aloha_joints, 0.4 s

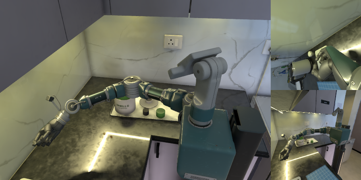R joints 84 28 -88 71 -57 30 -101, 697 93 217, -7 100 -6, 77 2 -63, 3, tips 17 34 106, 18 60 107, 6 43 74, -10 40 66, -21 39 59. Torso joints 689. Base. Camera 133 548 884, 21 -80 -56, -97 -24 -3
[1.471, 0.484, -1.530, 1.234, -0.998, 0.530, -1.769, 0.03, 0.017, 0.034, 0.106, 0.018, 0.060, 0.107, 0.006, 0.043, 0.074, -0.010, 0.040, 0.066, -0.021, 0.039, 0.059, 0.689, 0.000, 0.000, 0.000]

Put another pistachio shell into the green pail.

[1.298, 0.649, -1.345, 1.402, -0.495, 0.254, -1.450, 0.03, 0.017, 0.034, 0.106, 0.018, 0.060, 0.107, 0.006, 0.043, 0.074, -0.010, 0.041, 0.065, -0.021, 0.039, 0.059, 0.689, 0.000, 0.000, 0.000]
